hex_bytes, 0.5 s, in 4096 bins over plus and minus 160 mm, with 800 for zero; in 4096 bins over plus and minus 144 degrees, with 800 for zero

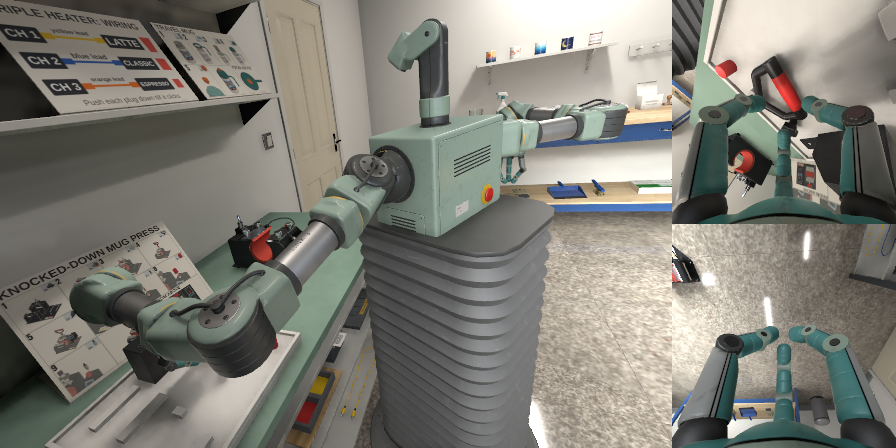R 612 393 1178, 0 100 0, -59 0 81, 14, tips 0 -15 147, 13 8 146, -13 7 146. L -364 460 535, 29 88 38, -48 47 -74, 48, tips 0 32 147, 28 -16 147, -27 -16 147. Base. Camera 1372, -6 38 92, 99 15 0

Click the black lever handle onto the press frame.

7FE805802800800800E628008008008008008008008008007FC7F180E800800800A9F800800800800800800800800800800800800
